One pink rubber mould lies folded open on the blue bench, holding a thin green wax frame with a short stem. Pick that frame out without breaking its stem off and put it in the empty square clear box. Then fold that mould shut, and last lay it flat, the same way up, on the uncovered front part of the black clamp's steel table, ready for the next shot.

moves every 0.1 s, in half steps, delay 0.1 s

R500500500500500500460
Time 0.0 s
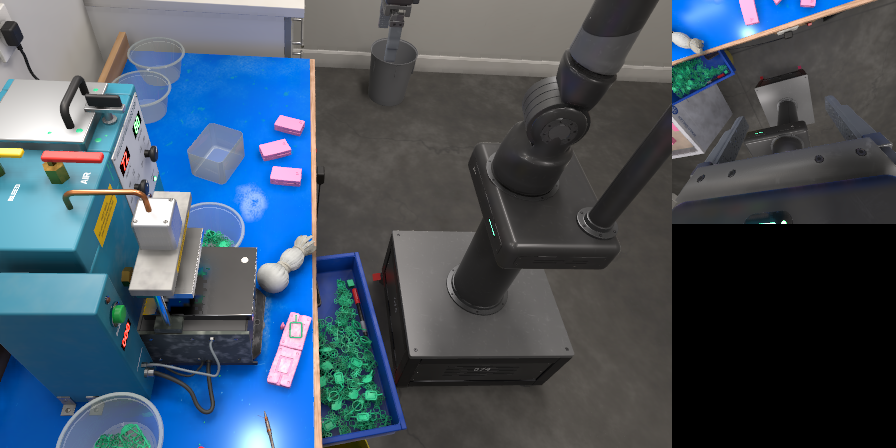C551 R537632471500600500496500600110e634550455

R495508483500494500460
R489520460500486500460
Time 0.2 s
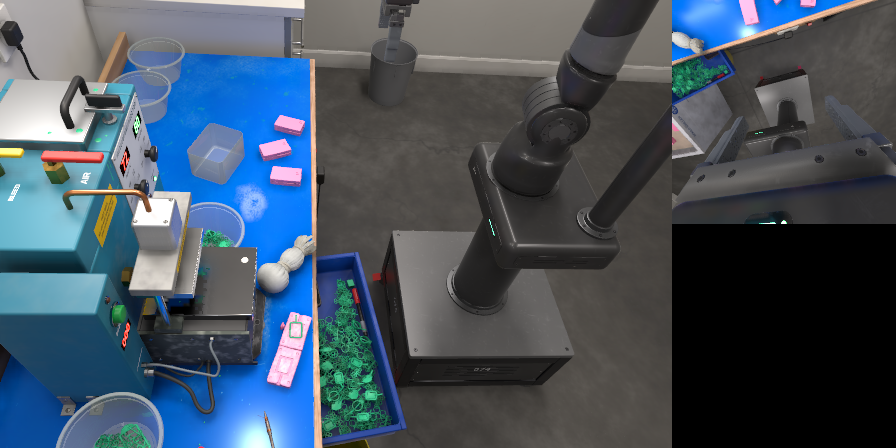C551 R537632471500600500495500600110e634550455

R481534434500476500500
R477542417500468500460
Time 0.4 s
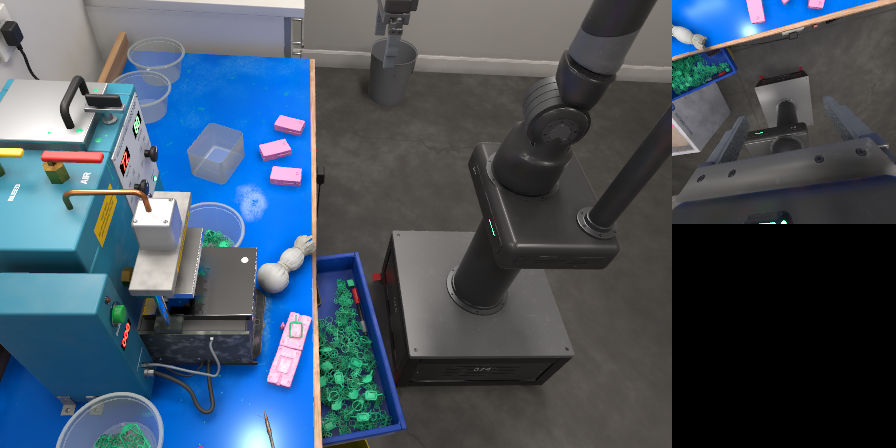C551 R536634466500600500489500599101e632550455

R473548406500464500460
R472550403500464500460
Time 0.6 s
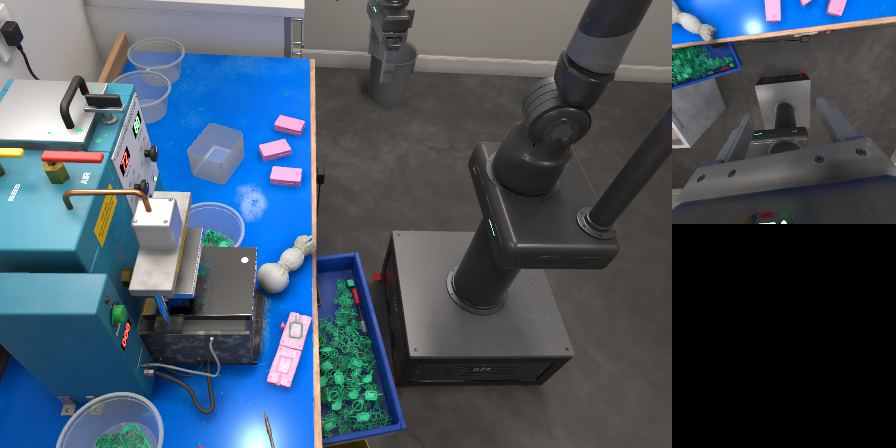C551 R533639457500600500477500597083e630550454

R472550403499464502460
R472548403497464500463
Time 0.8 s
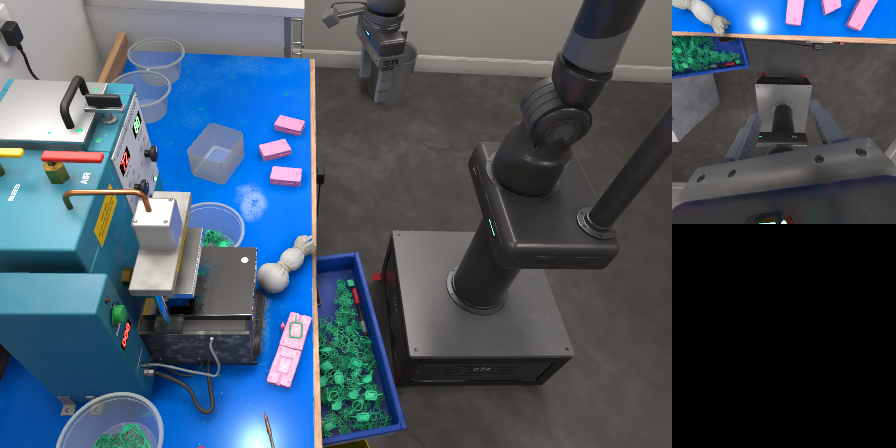C551 R530644447500600501465499594065e625550454

R471548405497464500500
R471548405500464500500
